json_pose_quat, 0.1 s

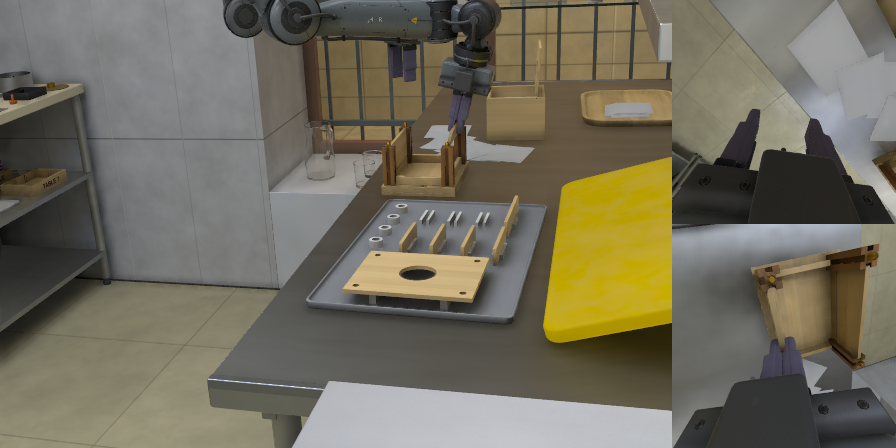R 498 -144 116, -22 7 -97, -93 29 23, 5. L 436 289 142, 0 0 -100, 38 -92 0, 56. Base. Camera 264 -1773 523, -1 94 -34, 100 -2 -7
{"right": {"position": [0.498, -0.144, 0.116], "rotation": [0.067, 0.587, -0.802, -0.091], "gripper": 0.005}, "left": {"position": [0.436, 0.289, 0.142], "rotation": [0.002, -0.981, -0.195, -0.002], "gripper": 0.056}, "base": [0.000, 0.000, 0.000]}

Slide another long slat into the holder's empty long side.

{"right": {"position": [0.501, -0.145, 0.115], "rotation": [0.066, 0.587, -0.802, -0.088], "gripper": 0.000}}
